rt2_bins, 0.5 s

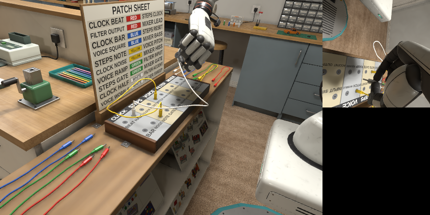R 521 -88 158, 46 38 -81, -77 63 -14, 0, tips 24 52 155, 26 76 157, 9 63 94, -14 60 84, -31 58 76. Base. Camera 234 579 421, 40 -76 -51, -87 -50 6

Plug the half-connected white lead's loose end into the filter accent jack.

0 129 126 81 140 147 127 254 128 126 129 128 130 129 128 129 125 128 129 125 128 129 125 128 128 128
